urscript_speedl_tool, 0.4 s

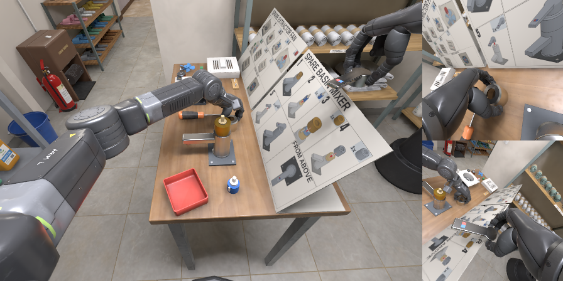R 304 215 377, 0 100 0, -28 0 96, 26, tips 13 25 124, 24 69 126, 5 64 125, -10 43 56, -22 42 51. L 70 515 567, 0 100 0, -73 0 -68, 54, tips 15 -12 125, 24 -80 125, 6 -81 126, -10 -43 56, -22 -41 51. Base. Head 13 46. Camera 547, -1 74 67, 100 1 0

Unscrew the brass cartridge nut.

speedl(in_tool([0.000, 0.000, 0.000, 0.00, 0.00, 0.00]), a=5) # right
rq_move(226) # right
set_thumb([0.000, 0.000, 0.000]) # right
set_index([0.000, 0.000, 0.000]) # right
set_middle([0.000, 0.000, 0.000]) # right
set_ring([0.000, 0.000, 0.000]) # right
set_little([0.000, 0.000, 0.000]) # right
speedl(in_tool([0.008, 0.012, -0.142, 0.00, 0.00, 0.38]), a=5) # left
rq_move(73) # left
set_thumb([0.000, 0.015, 0.000]) # left
set_index([0.000, -0.017, 0.000]) # left
set_middle([0.000, -0.016, 0.000]) # left
set_ring([0.000, 0.006, 0.019]) # left
set_little([0.000, 0.003, 0.011]) # left
set_base([0.000, 0.000, 0.000])
set_head([0.00, 0.00])
